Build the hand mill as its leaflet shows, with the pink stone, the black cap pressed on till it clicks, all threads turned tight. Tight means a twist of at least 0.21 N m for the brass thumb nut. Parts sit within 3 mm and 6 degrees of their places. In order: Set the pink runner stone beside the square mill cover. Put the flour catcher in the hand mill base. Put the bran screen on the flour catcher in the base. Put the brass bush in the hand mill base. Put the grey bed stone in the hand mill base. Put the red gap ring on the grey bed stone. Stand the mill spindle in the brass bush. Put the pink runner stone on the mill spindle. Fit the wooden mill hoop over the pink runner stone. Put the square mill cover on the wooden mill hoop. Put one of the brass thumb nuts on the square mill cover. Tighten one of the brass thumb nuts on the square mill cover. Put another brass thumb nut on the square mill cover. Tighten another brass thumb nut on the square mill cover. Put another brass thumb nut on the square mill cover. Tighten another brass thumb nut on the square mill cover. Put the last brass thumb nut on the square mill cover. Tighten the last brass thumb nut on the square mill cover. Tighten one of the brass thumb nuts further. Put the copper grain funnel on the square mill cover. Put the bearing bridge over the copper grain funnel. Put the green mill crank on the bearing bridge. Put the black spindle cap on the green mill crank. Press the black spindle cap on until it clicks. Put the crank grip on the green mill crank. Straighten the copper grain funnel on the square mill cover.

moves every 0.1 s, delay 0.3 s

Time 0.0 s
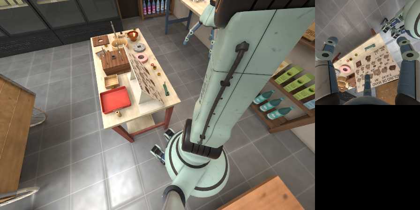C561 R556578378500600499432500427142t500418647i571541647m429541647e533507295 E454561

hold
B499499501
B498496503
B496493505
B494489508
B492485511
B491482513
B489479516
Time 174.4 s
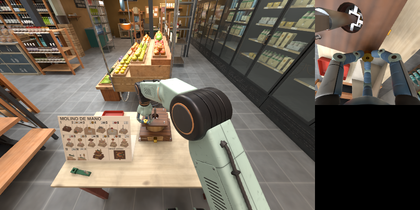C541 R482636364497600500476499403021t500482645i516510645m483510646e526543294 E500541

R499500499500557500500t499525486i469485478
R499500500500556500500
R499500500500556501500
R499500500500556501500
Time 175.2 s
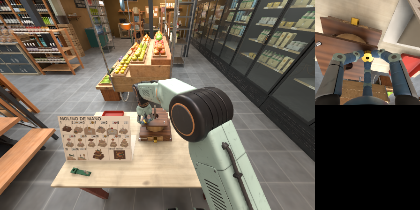C541 R482636364500600503407499536021t500482645i516510645m483510646e525542293 E500541

R499500501500556500500
R499500501500556501500
R499500501500556501500t499524486m535479471
R500500502500557500500
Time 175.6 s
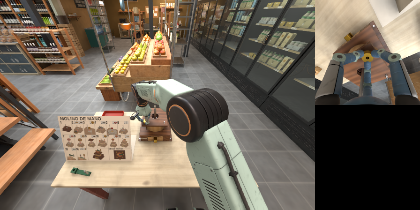C541 R481636364503600502466499594022t500482645i516509645m483510646e524544293 E500541

R500500502500557500500
R500500501500556500500
R500500501500556500500t499524486i470486480m535480472
R501500501500557500500t499524486
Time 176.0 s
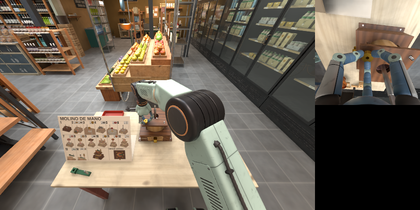C541 R481636364503600499549499587022t500482645i516510645m483509646e523546295 E500541

R501500501500556500500t499524486
R501500501500556500500t499524486
R501500501500557500500t499524486
R501500501501557500500t499524486
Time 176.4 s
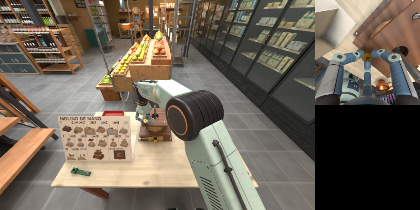C541 R481636364502600497598499521022t500482645i516510645m483510646e524547296 E500541

R501500500501553500500t499524486i471486480
R501500500500532500500t499524486
R500500500500512500500t499524486
R500499501500502500500t499524486
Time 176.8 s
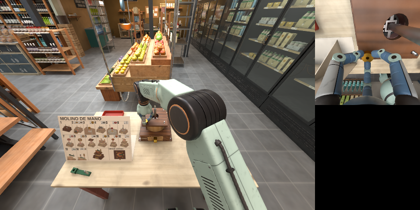C541 R482636364499600497580499440022t500482645i516510645m483510646e525546295 E500541

Rt499524486
Rt499524486
R500500500t499518490i477489486m528484480
Rt500506497i492496496m511494495
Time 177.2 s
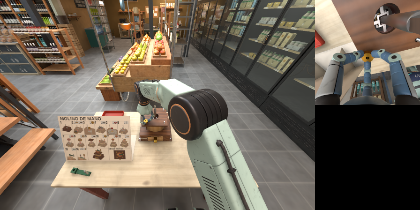C541 R482636364498600497567499426022t500482645i516510645m483510646e525545295 E500541

Rt500499500i501500500m499500500
R500500501500499500500t500497500i502501500m498501500
R500500501500495500500t500495500i504502500m496502500
R500500500501477501500t500493500i506503500m495503499
R500501499501457501500t500495501i505502501m495503500
R500500499501447500500t500497501m497502500
R500500500502446500500m499501500
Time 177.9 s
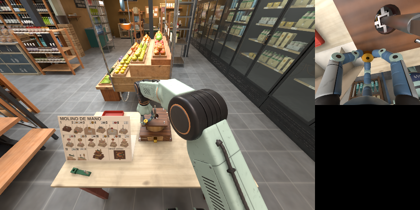C541 R482636365498600497569499428028t500479645i518511645m480512647e525545295 E500541

R500500500502445501500
R500500500501444501500
R500500500501444500500
R500500500501444500500t500499500
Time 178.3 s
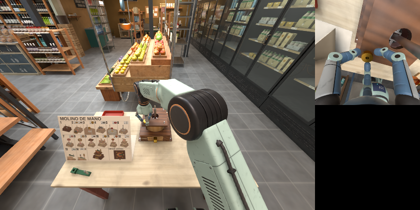C541 R482636364499600498600501492038t500473646i523513646m476514646e525545295 E500541

R499500499501446500500
R500500499501445500500
R500500500501445500500
R500500500501445500500
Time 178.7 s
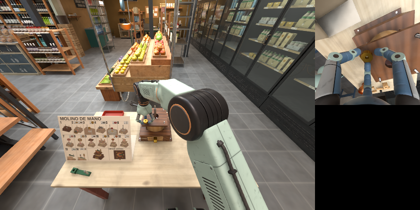C541 R482636364499600499572501569038t500473646i523513646m476514646e525545294 E500541

R500500500500445499500
R500500500500445499500
R500501500500445500500
R500500500500446500500
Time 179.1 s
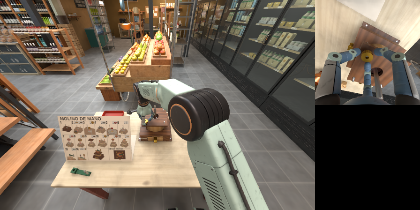C541 R482636364499600500497500600039t500472646i523513646m476514646e525544294 E500541

R500500500500445500500
R500500500500444500500
R500500500500445500500
R500500500500444500500
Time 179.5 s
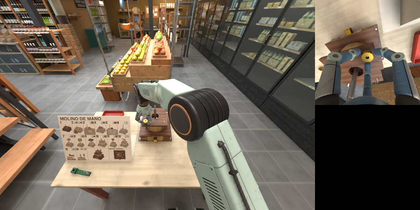C541 R482636364500600500424500565039t500472646i523513646m476514646e525544294 E500541

R500500500500445499500
R500500500501444499500
R500500500500445500500
R500500500500445500500
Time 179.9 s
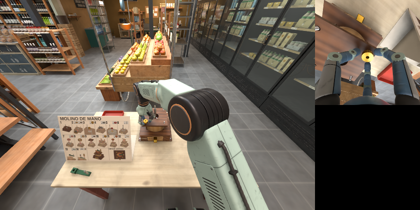C541 R481636364499600500401499487039t500472646i523513646m476514646e525544294 E500541

R500500500500445500500
R500500499500445500500
R500500500500444500500
R500500500501448500500
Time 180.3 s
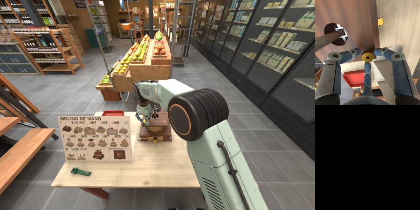C541 R482636364500600500444500417039t500472646i523513646m476514646e525545294 E500541

R500500500500468500500
R500500500500489500500
hold
hold
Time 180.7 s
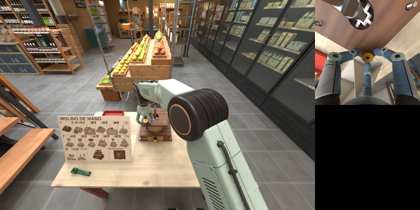C541 R482636364500600500522500402039t500472646i523513646m476514646e525544294 E500541

Rt500505500i496498500m505497500
R500500500500501500500m508495500
Ri496498500m504498500
R500500500500505500500t500505500i496498500m504498500
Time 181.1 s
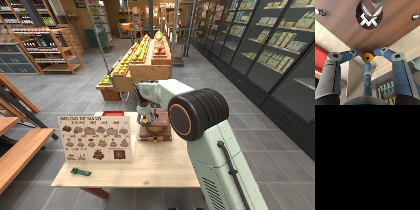C541 R482636364500600500531500405039t500472646i523513646m476514646e525544294 E500541

R500500500500523500500i496498500m499500500
R500500500500543500500t500503499i496497498m506496498
R500500500500553500500t500512494i484491491m518490491
R500500500500554500500t500521488i473486481m528484481
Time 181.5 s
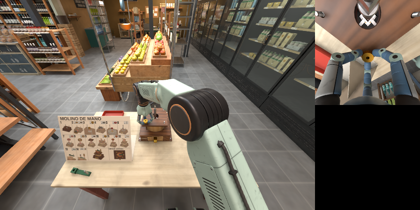C541 R482636364500600500523500403028t500479646i519511647m481511647e525544294 E500541

R500500500500554500500t500522487i470486479m529483479
R500499500500554501500i469487479m529482478
R499498500500556501500t500524486i466486476m531480475
R499498500500555500500t500525485i464485474m533478473
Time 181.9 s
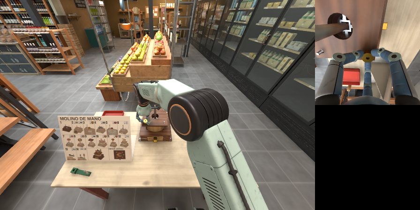C541 R482637364500600500448500414022t500482645i518507645m484511646e525544294 E500541

R499499500500555500500t500526484i464485473m533478472
R499499500500556500500i464486473
R499498501500556500500t500525484
R499498501500555501500
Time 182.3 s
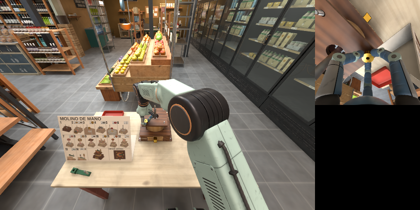C541 R482637364500600500402500481021t500482645i518507645m484510645e525544294 E500541

R499498501500555501500i464487473
R500498501500555500500
R500498501500555500500
R500498501500556501500t500526484i463487473m534478471
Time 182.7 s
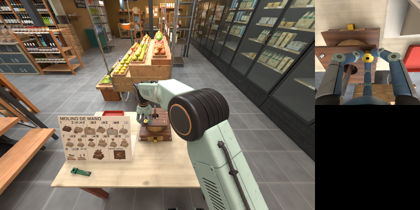C541 R482637364500600500420500560021t500482645i517507645m484510645e525544294 E500541

R500498501500555501500
R500498501500554500500
R500498501500556500500
R501498501500556500500
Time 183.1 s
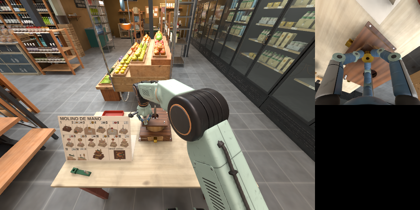C541 R482637364500600500491500600021t500482644i517507645m484510645e525544294 E500541

R501498501500554501500
R501499501500556501500i464488473m534478471
R501498500500555500500
R501498500500555500500
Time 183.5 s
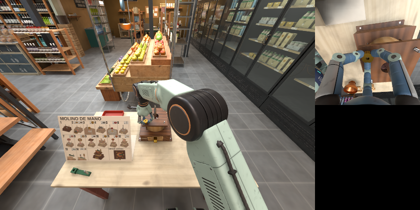C541 R481637364500600499567500574021t500482645i516508645m483510645e525545294 E500541

R501499500500555500500
R501498499500555500500
R501498499500555500500
R500498499500551500500m536480470
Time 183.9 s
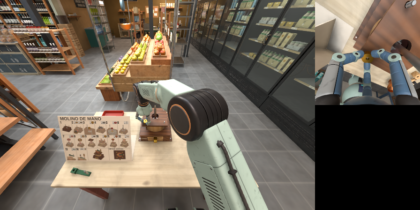C541 R481637364500600500600500499021t500482644i515509645m482509646e525545294 E500541

R500498499500532500500
hold
hold
hold
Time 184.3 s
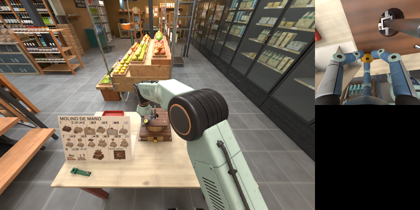C541 R482637364500600500572500430021t500482644i515509645m482509646e525545294 E500541

Rt500513493i480492489m521488488
Rt500501500i499500500m501500500
Rt500498500i502501500m498501500
R499499499500495500500t500496500i503502500m497502500
R499500499500476500500i502502499
R500500499500457500500m498501500
